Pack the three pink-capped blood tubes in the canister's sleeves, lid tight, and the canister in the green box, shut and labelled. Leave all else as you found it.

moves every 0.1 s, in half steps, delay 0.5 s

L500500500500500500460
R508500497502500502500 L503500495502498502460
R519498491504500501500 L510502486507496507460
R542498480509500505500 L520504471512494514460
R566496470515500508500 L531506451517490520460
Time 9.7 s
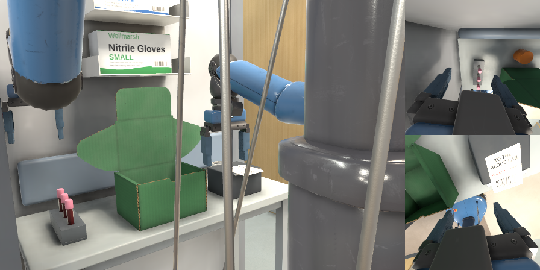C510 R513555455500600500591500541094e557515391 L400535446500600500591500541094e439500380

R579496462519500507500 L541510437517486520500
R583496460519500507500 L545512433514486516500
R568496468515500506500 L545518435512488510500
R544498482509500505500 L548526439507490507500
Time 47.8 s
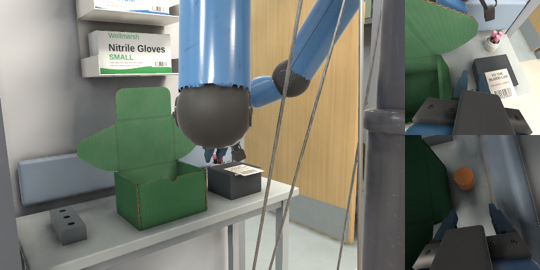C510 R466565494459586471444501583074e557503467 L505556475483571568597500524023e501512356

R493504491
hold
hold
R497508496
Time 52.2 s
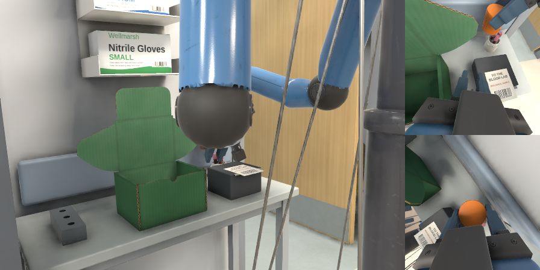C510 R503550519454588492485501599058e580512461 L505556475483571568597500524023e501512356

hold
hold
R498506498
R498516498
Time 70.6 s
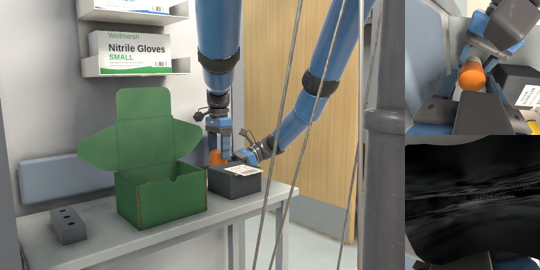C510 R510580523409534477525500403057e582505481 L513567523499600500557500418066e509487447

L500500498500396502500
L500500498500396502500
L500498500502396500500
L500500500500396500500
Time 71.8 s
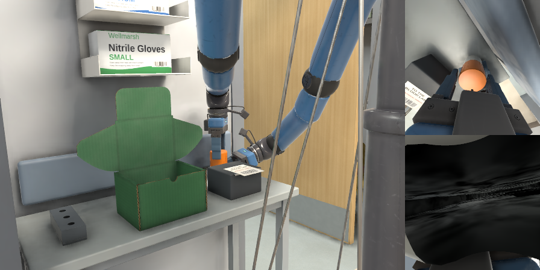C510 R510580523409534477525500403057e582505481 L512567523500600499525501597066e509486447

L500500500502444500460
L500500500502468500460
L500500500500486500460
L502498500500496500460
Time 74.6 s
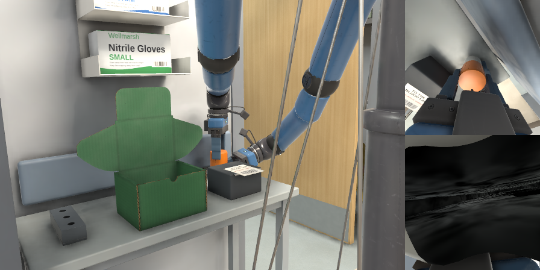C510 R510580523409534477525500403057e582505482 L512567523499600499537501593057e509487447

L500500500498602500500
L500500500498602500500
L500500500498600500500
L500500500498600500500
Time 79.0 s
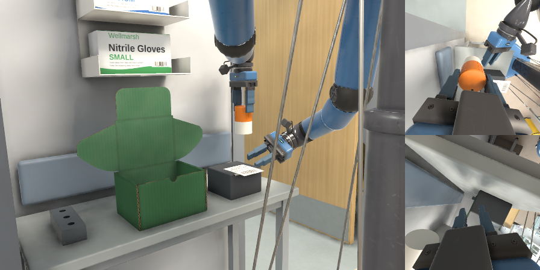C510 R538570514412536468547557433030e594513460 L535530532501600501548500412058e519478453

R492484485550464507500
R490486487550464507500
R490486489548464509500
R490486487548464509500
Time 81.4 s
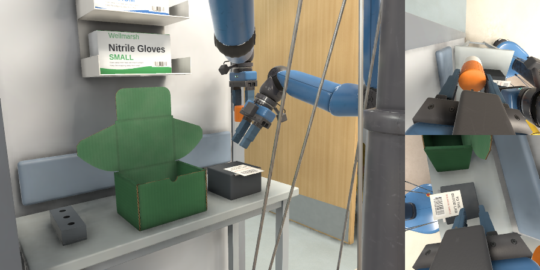C510 R526552498445583492449474582030e599515434 L535530532501600501548500412058e519478453

R491492495522480501500
R495494497512490500500
hold
hold
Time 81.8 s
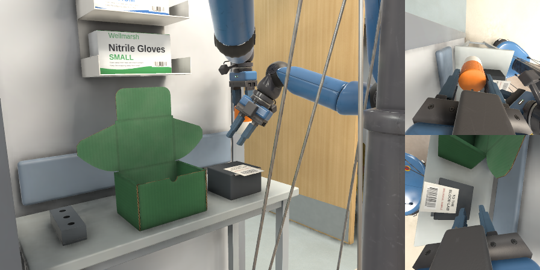C510 R522548496443582506428447545030e603515430 L535530532501600501548500412058e519478453

R500500500
hold
R500500500
B499500500
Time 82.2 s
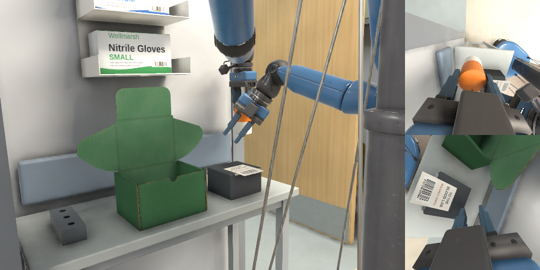C510 R520546495441580511423440522030e606514429 L535530532501600501548500412058e519478453

hold
B498501501
hold
B498501502
B497501502
B497501501
B497501501
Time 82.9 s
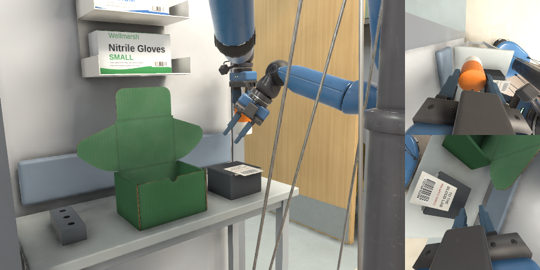C510 R520546495441580511423440522030e606514428 L535530532501600501548500412058e520478453

B497501502
B496501502
B496501502
B496501502
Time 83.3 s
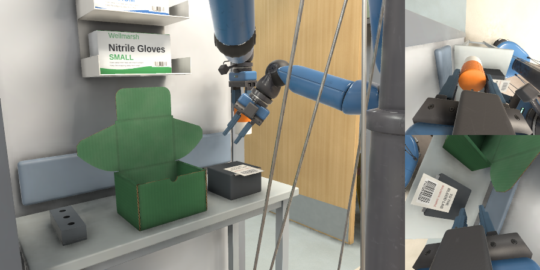C510 R519546493441580511423440521030e606514428 L534530530501600501548500412058e519478452

B496502502
B496502502
B495502503
B495501503
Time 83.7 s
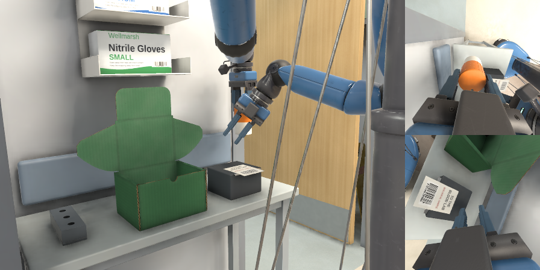C510 R519546492441580511423440521030e606514426 L534530529501600501549500413058e520478450

B495501502
B495502502
B495502503
B495502503
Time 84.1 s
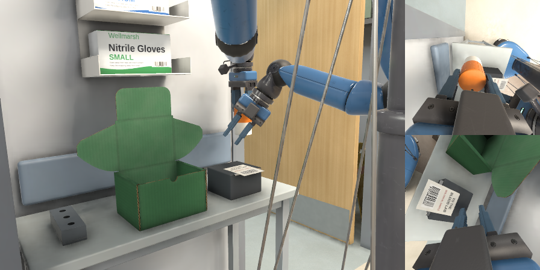C510 R519546489441580510423440520030e606514425 L534530527501600501549500413058e520478448

B495501502
B495502502
B495502503
B495502503
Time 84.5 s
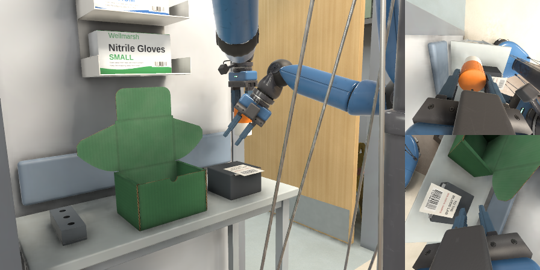C510 R519546487441580510422440520030e607514423 L533530525501600501550500413058e520478445

B495501503
B495501502
B496502502
B496502502
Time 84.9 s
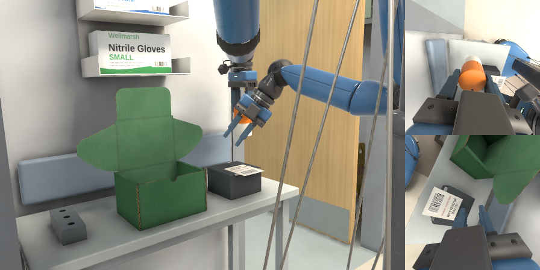C510 R519546484441580509422440519030e607514421 L533530522501600501550500414058e520478443

B496502503
B495501502
B496501502
B496501502
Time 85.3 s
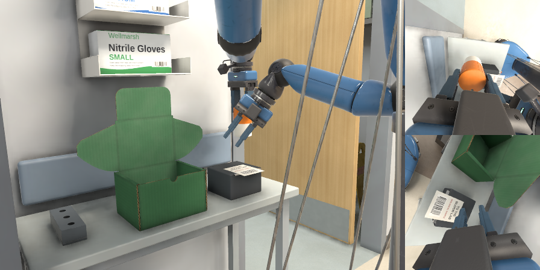C510 R519546482441580509422440518030e608514419 L533530519501600501551500414058e521478440

B497501502
B497501502
B497501502
B497501501
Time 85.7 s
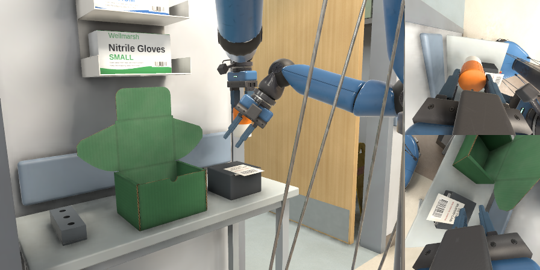C510 R518546480441580509422440518030e608514417 L532530517501600501552500414058e521478438

B498501501
B498501501
hold
B498501501
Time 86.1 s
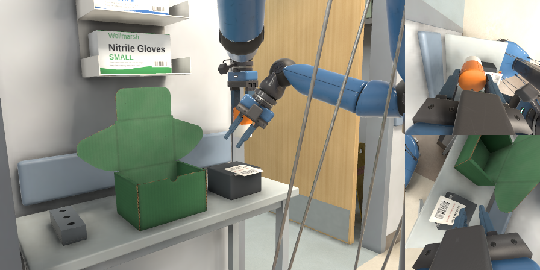C510 R519546478440580508422440517030e608514416 L532530516501600501552500415058e521478436

hold
hold
hold
hold
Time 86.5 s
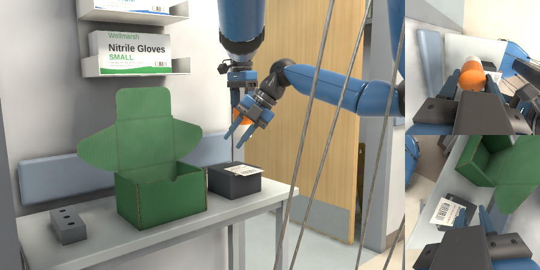C510 R519546476440580508422440517030e608514415 L532530514501600501553500415058e521478435

hold
B499500500
hold
B498501501
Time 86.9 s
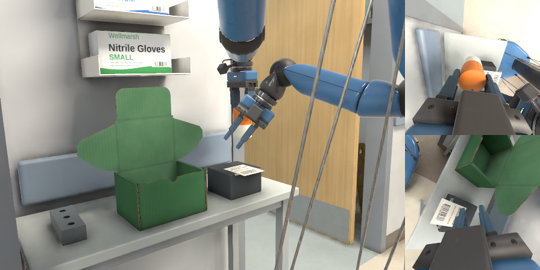C510 R518546476440580508422440517030e608514415 L532530513501600501553500415058e521478434

hold
B498501501
B497501501
B497501502
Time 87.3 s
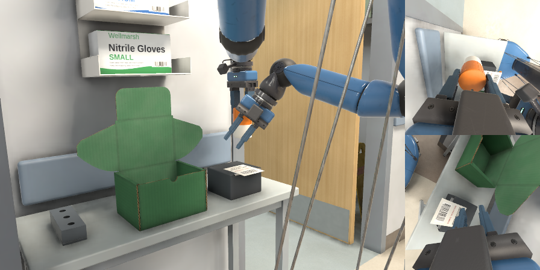C510 R519546476440580508422440517030e608514415 L532530513501600501553500415058e521478434

B497501502
B497501502
B497501501
B497501502
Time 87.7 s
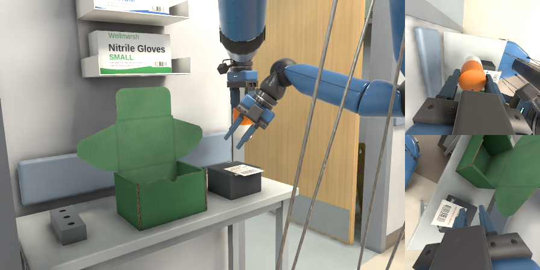C510 R518546475440580508422440517030e608514414 L531530512501600501553500415058e521478433

B496501502
B495501502
B495502502
L502498498 B496502502
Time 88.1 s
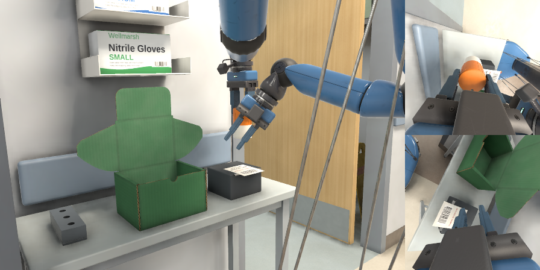C510 R518546473440580507422440516030e609514413 L531530511501600501554500416058e521478431

B496502502
B495501503
B495501503
B495502503
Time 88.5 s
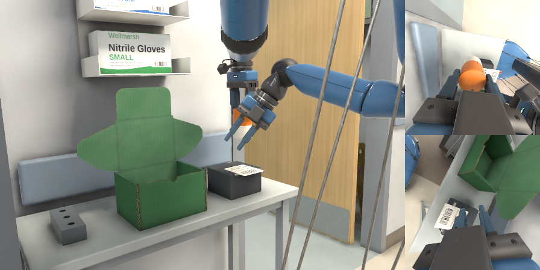C510 R519546471440580507422440516030e609514411 L531530509501600501554500416058e522478429

B495502502
B495502502
B495502503
B495502503
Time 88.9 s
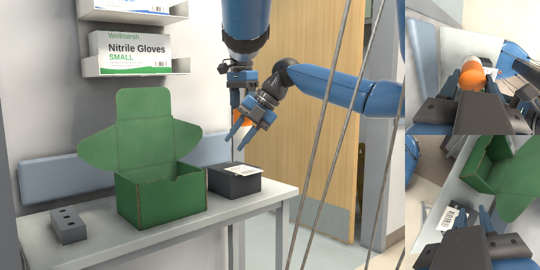C510 R518546468440580506421440515030e610514410 L531530506501600501555500416058e522478427

B495501503
B495501502
B495502502
B495502502
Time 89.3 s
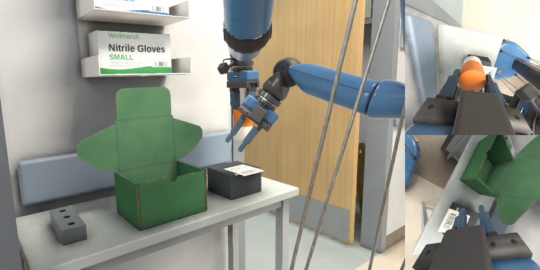C510 R519546466440580506421440515030e610514408 L531530504501600501555500417058e522478424

B496502503
B496501503
B496501502
B496501502
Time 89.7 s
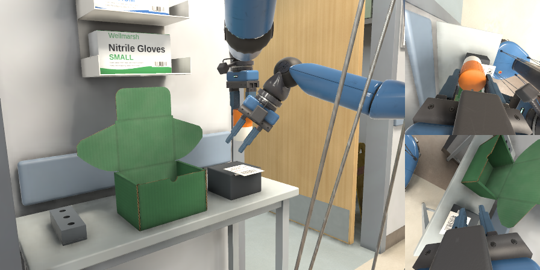C510 R519546463440580506421440514030e611514406 L530530501501600501556500417058e523478422

B496502502
B496502502
B496501502
B497501502
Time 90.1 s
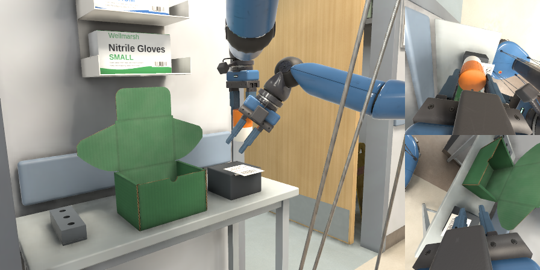C510 R518546461440580505421440513030e611514404 L530530499501600501557500418058e523478419

B497501501
B498501501
B498501501
B498501501
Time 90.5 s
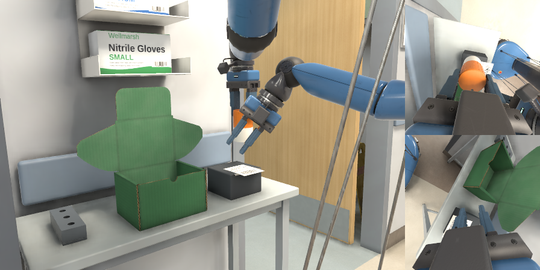C510 R519546459440580505421440513030e611514403 L530530497501600501557500418058e523478417

hold
B499500501
hold
B499500500
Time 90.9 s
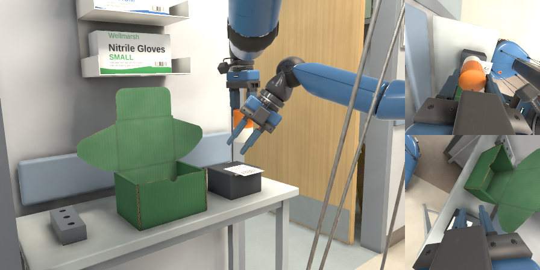C510 R519546457440580505421440513030e612514402 L530530496501600501557500418058e524478416

hold
hold
B499500501
hold
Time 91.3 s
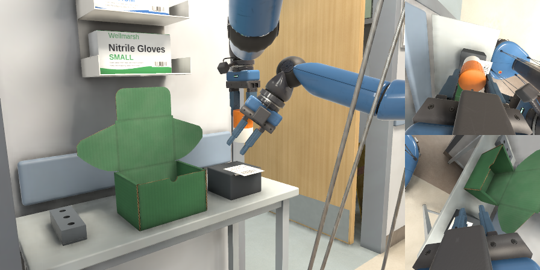C510 R519546456440580504421440512030e612514401 L530530495501600501558500418058e524478415

B498501501
B498501501
B497501501
B497501502
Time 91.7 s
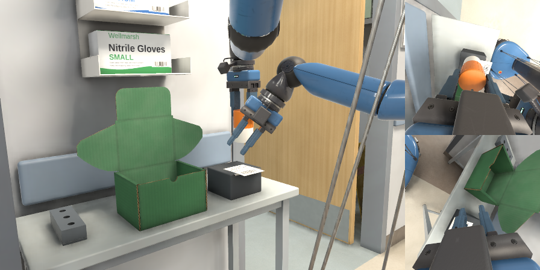C510 R519546456440580504421440512030e612514401 L530530495501600501558500418058e524478415

B497501502
B496501502
B496502502
B496502502
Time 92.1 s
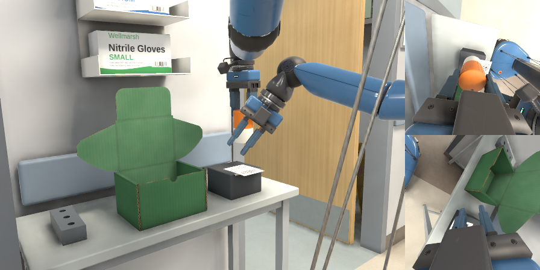C510 R519546455440580504421440512030e612514400 L530530494501600501558500419058e524478414

B495502502
B495501503
B495502503
B495502502
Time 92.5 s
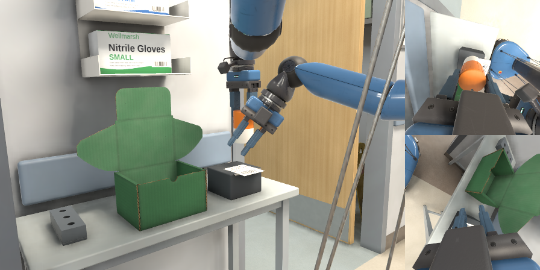C510 R519546453440580504421440512030e613514399 L529530492501600501558500419058e524478412

B495502502
B495501503
B495501503
B496502502
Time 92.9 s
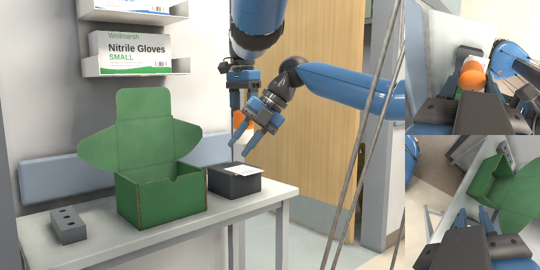C510 R519546451440580503421440511030e613514397 L529530490501600501559500419058e525478410

B496502502
B496501502
B496501502
B496501502
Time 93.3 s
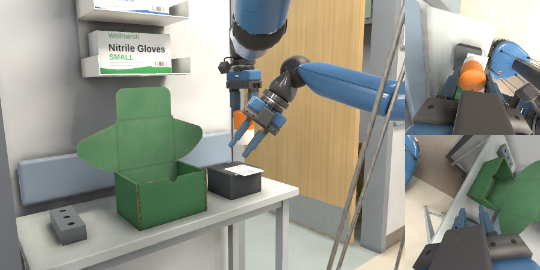C510 R519546448440580503421440510030e614514395 L529530487501600501560500420058e525478407

B497501502
B497501501
B498501501
B498501501
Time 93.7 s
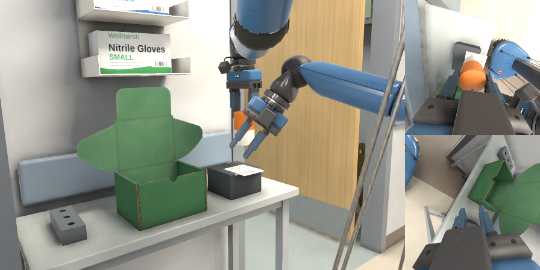C510 R519546446440580502421440510030e614514394 L529530485501600501560500420058e526478405

hold
hold
hold
hold
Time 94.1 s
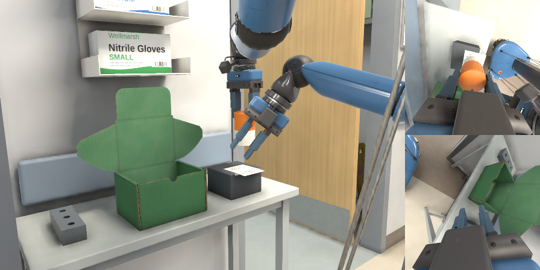C510 R520546445440580502421440510030e615514393 L529530483501600501561500420058e526478403

L491500495500492500500
L478500489500484500500
L459502482502470500500
L442504474502456500500
L428506466502446500500
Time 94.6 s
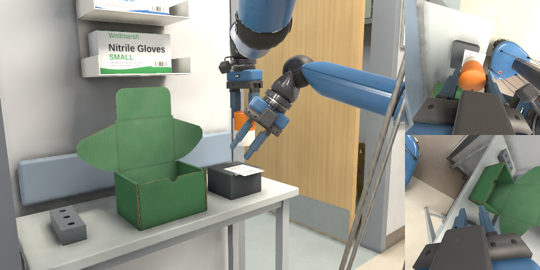C510 R520546444440580502421440509030e615514392 L529530483501600501561500421058e526478403

L422506465502442500500
L422508465504442499500
L422506465504440499500
L424504462504440499500
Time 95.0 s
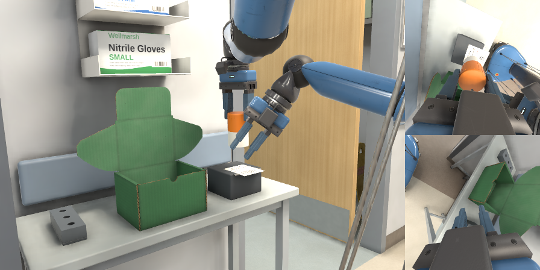C510 R520546444440580502421440509030e615514392 L524531481501600502571501429058e524481400

L424504462504440499500
L422504461506440499500
L421500459506442499500
L423500455504444499500
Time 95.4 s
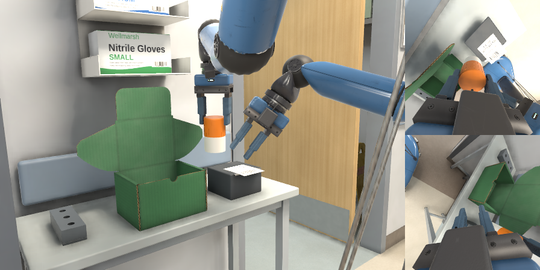C510 R519546444440580502421440509030e615514392 L505533473500600505596501471058e516489393

L427504456500446498500
L444508464495460497500
L462510475493474497500
L478512485493484497500
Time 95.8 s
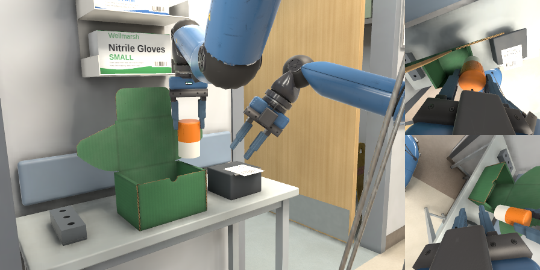C510 R520546444440580502421440509030e615514392 L488534464498600508598501517058e510494386

L487510492496490499500
L495504495
hold
L500498498
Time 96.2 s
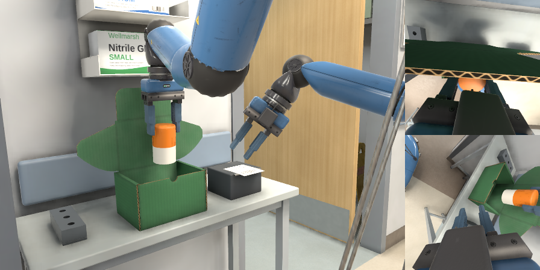C510 R519546444440580502421440509030e615514392 L473535456497600506586499550058e504497381

hold
hold
hold
hold
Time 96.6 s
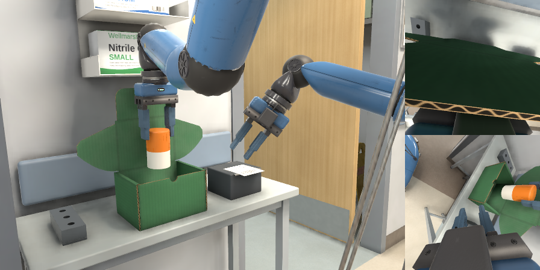C510 R520546444440580502421440509030e615514392 L471537454498600503583500556058e502496380

hold
hold
hold
L500500500500500498500
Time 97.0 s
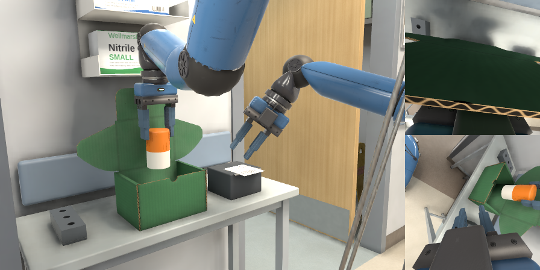C510 R520546444440580502421440509030e615514392 L471537454498600503583500556058e502497380

L500510500
L500524500498500498500
L500550500496500499500
L500570502496500499500
